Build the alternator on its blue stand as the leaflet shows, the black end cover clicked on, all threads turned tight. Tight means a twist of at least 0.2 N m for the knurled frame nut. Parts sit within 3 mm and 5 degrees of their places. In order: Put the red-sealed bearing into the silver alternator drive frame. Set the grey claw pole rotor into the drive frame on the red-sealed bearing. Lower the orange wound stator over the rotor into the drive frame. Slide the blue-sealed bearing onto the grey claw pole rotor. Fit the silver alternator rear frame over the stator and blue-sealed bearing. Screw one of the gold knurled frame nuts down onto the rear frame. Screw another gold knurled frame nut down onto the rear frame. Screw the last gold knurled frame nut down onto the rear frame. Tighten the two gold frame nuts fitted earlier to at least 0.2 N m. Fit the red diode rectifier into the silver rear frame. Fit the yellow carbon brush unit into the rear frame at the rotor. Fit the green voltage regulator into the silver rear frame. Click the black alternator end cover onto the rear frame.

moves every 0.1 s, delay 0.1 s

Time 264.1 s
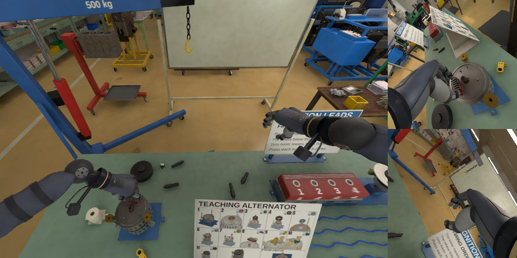C546 R571598341506592540447469579039t515520624i524574626m506574626r490540566l479539560e636553245 L438653302500600500400500498018t515478624i516433625m506455563r490457556l478458550e370590242

Lt500503500i500491500m500500506r500504504l501502505
L500500499i499489500m500500506r500501505l500501504
Li499489501m500500506r500501503l501502504
Li498489501m500501505r500499504l501501504
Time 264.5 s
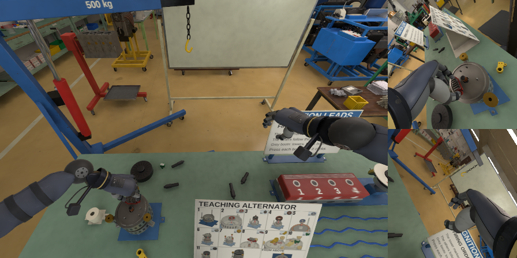C546 R571598341506592540447469579039t515520624i524574626m506574626r490540566l479539560e637553245 L438653302500600500400500498023t515481624i516430624m506456568r490460560l478460554e370590242

L501497500i500500501m500500504l501501504
L500490500i500504500r500499503
L499483500r500500502
L499478500m500500501l500500501
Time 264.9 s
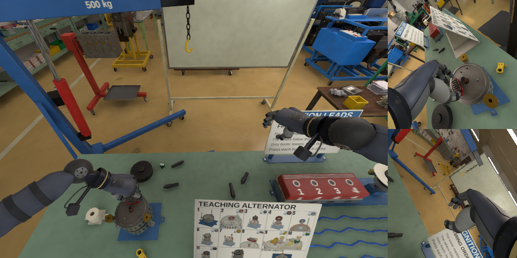C546 R571598341506592540447469579039t515520624i524574626m506574626r490540566l479539560e636553245 L438651302500600500400500498027t515481624i515423626m506456573r490459564l479461559e370589242

L500481500i500501500r500501501
L501490500r500501501
hold
hold
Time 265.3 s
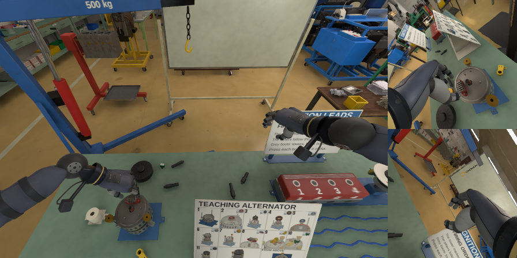C546 R571598341506592540447469579039t515520624i524574626m506574626r490540566l479539560e636553245 L438644302500600500400500498026t515482624i515425625m506456574r490459565l479461559e368586242

hold
L501495509503496500500
L502489518507492499500
L504484527509488499500
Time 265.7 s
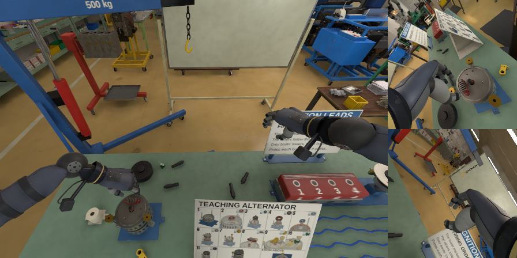C546 R571598341506592540447469579039t515520624i524574626m506574626r490540566l479539560e636553245 L439643305500600503400500494026t515482624i515425625m506456574r490460566l479461560e368586242

L504482531511486499500
L504480533511485499500
L502478533511484499500
L498477530510483498500
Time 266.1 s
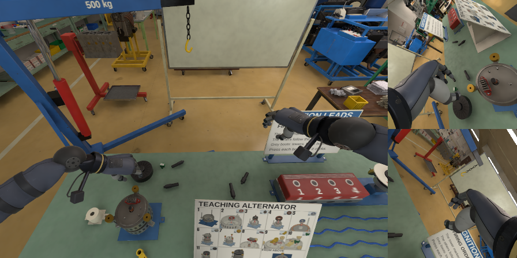C546 R571598341506592540447469579039t515520624i524574626m506574626r490540566l479539560e636553245 L440635318499598518404504474026t515482624i515425625m506456574r490460566l479461560e369587243

L494477527509482498500
L490476524507482497500e500501499
L487475521506482497500e500500498
L483475518505482497500
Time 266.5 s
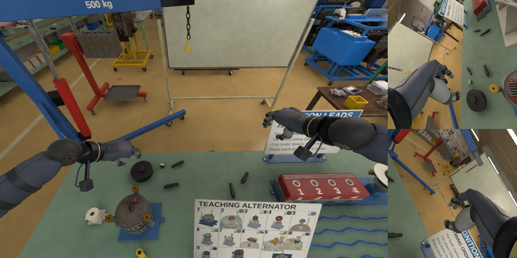C546 R571598341506592540447469579039t515520624i524574626m506574626r490540566l479539560e636553245 L437625330497596528414512451026t515482624i515425625m506456574r490460566l479461560e369587244

L480475515505481497500
L477475510504481496500
L474475506504481496500
L469475501504481497500
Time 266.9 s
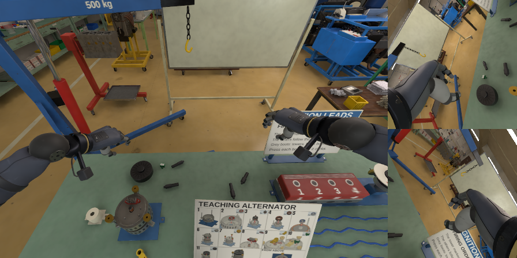C546 R571598341506592540447469579039t515520624i524574626m506574626r490540566l479539560e636553245 L428614336494594533431520430026t515482624i515425625m506456574r490460566l479461560e367584242

L465476497504482497500
L465477493504484497500e490476473
L466479491504485497500e499498472
L469482490503486498500e504514474
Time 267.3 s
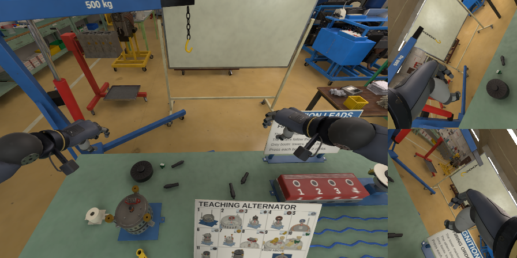C546 R571598341506592540447469579039t515520624i524574626m506574626r490540566l479539560e636553245 L414604335489593536452527417026t515482624i515425625m506456574r490460566l479461560e363574233

L471485491503488498500
L480490493502492499500
L491496497500496500500
hold
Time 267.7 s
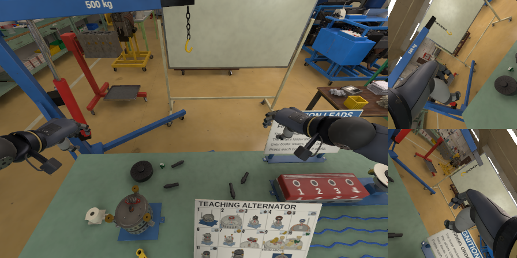C546 R571598341506592540447469579039t515520624i524574626m506574626r490540566l479539560e636553245 L404598332487591538465532412026t515482624i515425625m506456574r490460566l479461560e365580224

hold
hold
hold
L499500499 B499500499
B496500493
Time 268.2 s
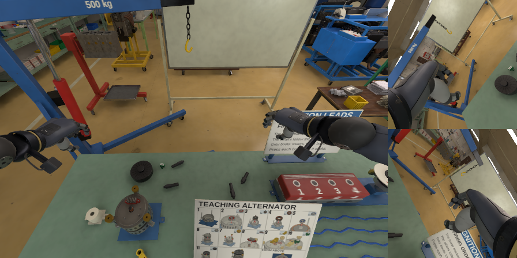C546 R571598341506592540447469579039t515520624i524574626m506574626r490540566l479539560e636553245 L404598332486592538466531411026t515482624i515425625m506456574r490460566l479461560e365580224

B490500482
B482501468
R502499497 L502498498 B475501457
R503498495501501500500 L503498497 B469501448
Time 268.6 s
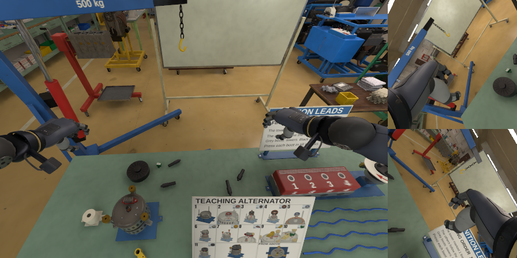C546 R571598341506592539447470579039t515520624i524574626m506574626r490540566l479539560e637553244 L403598331486592537466531411026t515482624i515425625m506456574r490460566l479461560e366580222

L502498497 B464502439
R500499498 B460503430
R500500499 L500500499 B457503425
B454503424
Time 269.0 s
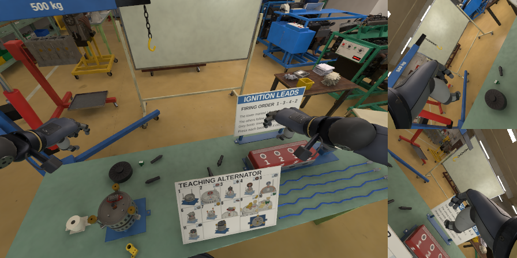C546 R571598341506592540448469579039t515520624i524574626m506574626r490540566l479539560e636553245 L404598332486592538466531411026t515482624i515425625m506456574r490460566l479461560e365580224

B454503422
B455503422
B456503425
B459503430
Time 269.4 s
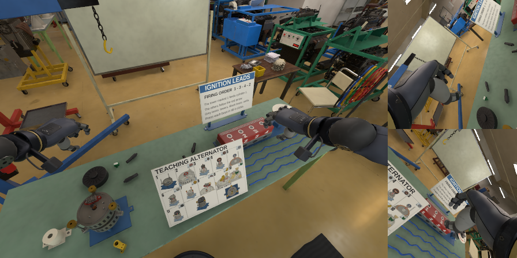C546 R571598341506591540448469579039t515520624i524574626m506574626r490540566l479539560e636553245 L404598332486592538466531411026t515482624i515425625m506456574r490460566l479461560e364580224

B463502437
B468502446
R498500502 B474501456
L498501501 B481501467
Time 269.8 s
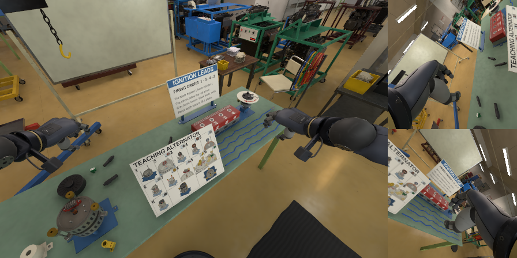C546 R571598341506591540447469579039t515520624i524574626m506574626r490540566l479539560e636553245 L404598332486592538466531411026t515482624i515425625m506456574r490460566l479461560e365580225

B488501480
R498501503 B494501491
L498501502 B496501504
B492500516
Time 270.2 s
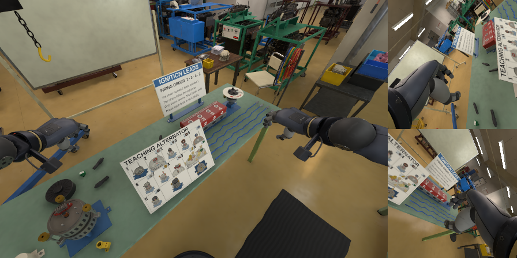C546 R571598341506591540448469579039t515520624i524574626m506574626r490540566l479539560e636553246 L404598332486592538466531411026t515482624i515425625m506456574r490460566l479461560e365580224

R499500500500499500500 B485500529
R498498497 L499498496 B478500541
B472499553
L499498495 B467499564
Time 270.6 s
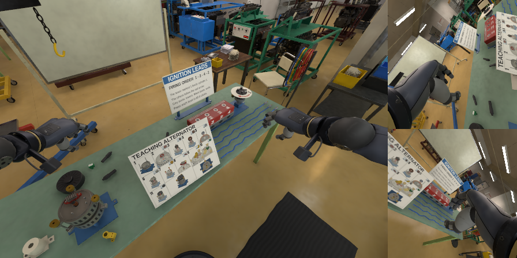C546 R570598341506592540447469579039t515520624i524574626m506574626r490540566l479539560e636553244 L403598331486592537466531411026t515482624i515425625m506456574r490460566l479461560e365580222

R499499499 L499500498 B464498572
B461497578
R500500501 L500500500 B458497582
B457497582
